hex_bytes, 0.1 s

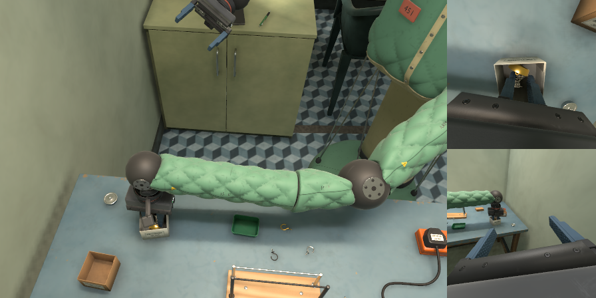R -79 617 896, -57 7 -82, -76 -42 50, 110. L -184 884 444, -5 99 -9, -99 -3 12, 24. Camera 904, 0 79 61, 100 0 0

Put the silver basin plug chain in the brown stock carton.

8008008008008008000007FE7FD807800800800C81
